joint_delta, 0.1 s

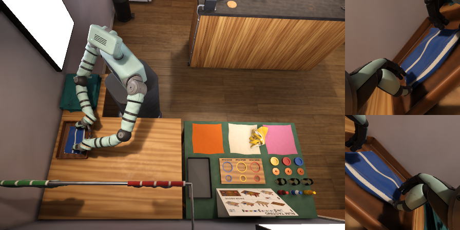R joints 66 -2 -75 59 57 -115 154, 505 53 56, 13 -4 -99, 78 -62 12, 27, tips 12 20 104, 18 60 105, 3 59 105. L joints 56 45 -68 71 79 -31 6, 599 186 54, 13 -3 -99, -77 62 -12, 28, tips 13 -19 104, 18 -60 105, 3 -59 105. Torso joints 315. Base. Camera 283 811 1495, -27 -26 -93, -77 63 4

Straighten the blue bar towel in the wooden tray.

R512494464477512536502500t500500500i500500500m500500500 L493490498484503512482501t500500500i500500500m500500500 B500500500
